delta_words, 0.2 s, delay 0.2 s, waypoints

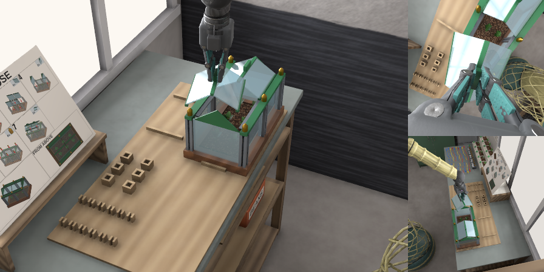R 26 855 1262, 0 100 0, 98 0 -18, 11. Camera 1188, 0 65 76, 100 1 0

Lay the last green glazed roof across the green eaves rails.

R right 32 down 23 away 57 cw 14 close 11
